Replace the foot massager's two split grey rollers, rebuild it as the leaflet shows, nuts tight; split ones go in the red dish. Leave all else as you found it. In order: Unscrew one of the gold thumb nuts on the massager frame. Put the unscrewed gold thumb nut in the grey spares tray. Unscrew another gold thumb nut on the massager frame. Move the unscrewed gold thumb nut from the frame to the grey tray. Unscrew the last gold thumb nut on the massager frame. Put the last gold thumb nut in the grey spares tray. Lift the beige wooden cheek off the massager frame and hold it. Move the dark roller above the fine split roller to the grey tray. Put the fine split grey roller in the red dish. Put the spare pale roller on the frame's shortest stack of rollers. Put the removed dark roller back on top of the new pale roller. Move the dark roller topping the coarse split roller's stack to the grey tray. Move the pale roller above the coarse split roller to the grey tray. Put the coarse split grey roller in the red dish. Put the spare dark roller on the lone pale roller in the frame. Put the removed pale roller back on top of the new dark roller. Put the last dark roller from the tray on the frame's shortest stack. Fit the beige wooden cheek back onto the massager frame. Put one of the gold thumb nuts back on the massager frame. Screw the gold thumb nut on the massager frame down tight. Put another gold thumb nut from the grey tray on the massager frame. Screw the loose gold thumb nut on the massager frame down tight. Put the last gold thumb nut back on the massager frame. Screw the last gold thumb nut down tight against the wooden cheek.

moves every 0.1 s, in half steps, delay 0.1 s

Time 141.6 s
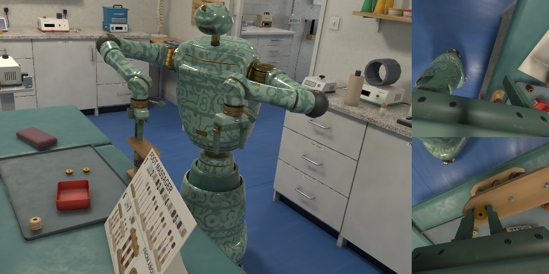C522 R448651604500600500553500415026e404573658 L531632550499600500417499445095e600591566

R501500501500390500500
R500500500501390501500e490538505
R500500500501390501500
R501500501501390501500
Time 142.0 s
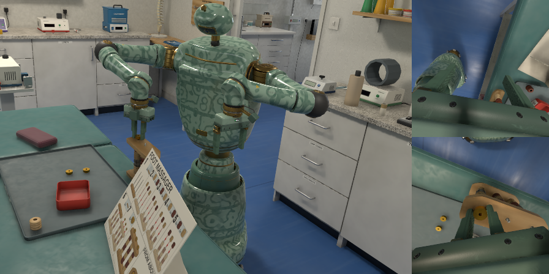C522 R448651604500600500598500481026e402581659 L530632550499600500417500445095e600590566

R503500500501388501500
R503500500503390500500
R501502501501390499500
R503500500501390499500
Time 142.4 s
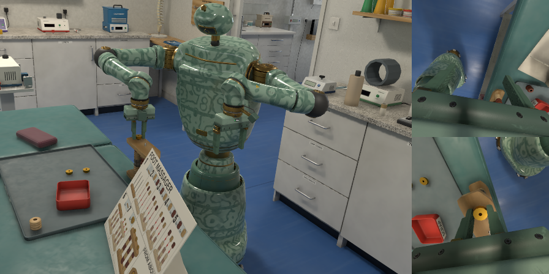C522 R448651604500600500580500560026e402587660 L530632550499600500417500445095e600590566

R501502501501390499500
R503502500501390499500
R501502501500390500500e500540503
R501502501500390500500
